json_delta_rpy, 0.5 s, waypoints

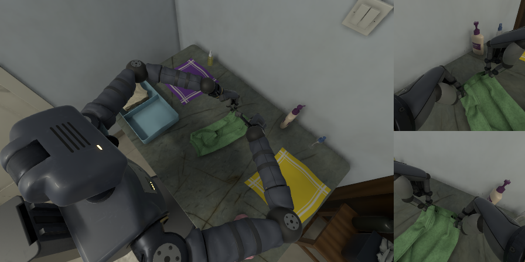R 656 -38 83, 7 37 -93, 99 5 9, 0, tips 16 41 124, 16 53 126, 7 45 63, -10 43 56, -22 42 51. L 662 66 81, -1 -39 -92, -97 22 -9, 0, tips 17 -39 124, 16 -52 126, 6 -45 63, -10 -43 56, -22 -42 51. Base. Camera 190 -210 876, 27 35 -90, 76 -65 -2

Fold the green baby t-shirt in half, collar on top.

{"right": {"position": {"x": -28.5, "y": 5.3, "z": 25.6}, "rotation": {"roll": 0.0, "pitch": 0.3, "yaw": 0.0}, "thumb": {"thumb_x": 5.5, "thumb_y": 41.8, "thumb_z": -25.5}, "index": {"index_x": 9.5, "index_y": -43.2, "index_z": -29.0}, "middle": {"middle_x": -0.2, "middle_y": -1.3, "middle_z": 1.5}, "ring": {"ring_x": -0.2, "ring_y": 0.3, "ring_z": -0.2}, "little": {"little_x": 0.7, "little_y": -0.9, "little_z": 0.6}}, "left": {"position": {"x": -27.5, "y": 4.8, "z": 26.1}, "thumb": {"thumb_x": 4.1, "thumb_y": -39.9, "thumb_z": -23.7}, "index": {"index_x": 9.9, "index_y": 41.5, "index_z": -27.9}, "middle": {"middle_x": 0.0, "middle_y": 0.8, "middle_z": 0.6}, "ring": {"ring_x": -0.1, "ring_y": -0.2, "ring_z": -0.2}, "little": {"little_x": 0.6, "little_y": 0.9, "little_z": 0.6}}, "base": {"forward": 0.3, "left": 0.0, "turn_left": 0.0}}
